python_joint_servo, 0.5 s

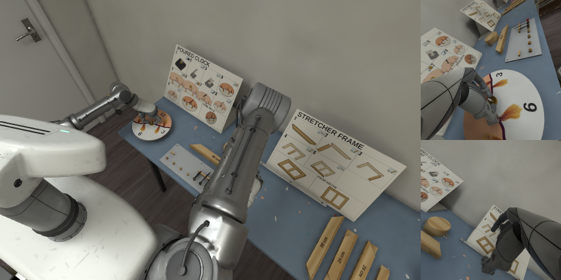R joints 101 17 -146 144 -159 114 -2, 457 -230 192, 52 -9 -85, 84 -11 53, 41, tips 12 11 130, 16 90 132, 6 47 80, -11 44 72. L joints 21 48 -21 93 77 -68 -45, 600 355 44, 0 1 -100, -44 90 1, 7, tips 17 -34 122, 19 -66 123, 7 -48 68, -11 -46 60. Torso joints 872. Base. Camera 66 -275 1004, 50 27 -82, 47 -88 -1
right.servo_j([1.762, 0.303, -2.556, 2.508, -2.776, 1.989, -0.040])
right.gripper.move(0.041)
right.move_thumb(0.012, 0.011, 0.130)
right.move_index(0.016, 0.090, 0.132)
right.move_middle(0.006, 0.047, 0.080)
right.move_ring(-0.011, 0.044, 0.072)
left.servo_j([0.360, 0.838, -0.368, 1.628, 1.338, -1.185, -0.792])
left.gripper.move(0.007)
left.move_thumb(0.017, -0.034, 0.122)
left.move_index(0.019, -0.066, 0.123)
left.move_middle(0.007, -0.048, 0.068)
left.move_ring(-0.011, -0.046, 0.060)
torso.move(0.872)
base.move(0.000, 0.000, 0.000)

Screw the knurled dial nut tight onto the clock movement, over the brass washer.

right.servo_j([1.763, 0.303, -2.554, 2.511, -2.774, 1.991, -0.040])
right.move_index(0.017, 0.090, 0.131)
left.servo_j([0.426, 0.845, -0.395, 1.534, 1.475, -1.276, -1.027])
left.gripper.move(0.000)
left.move_thumb(0.020, -0.058, 0.112)
left.move_index(0.022, -0.046, 0.112)
left.move_ring(-0.011, -0.045, 0.060)
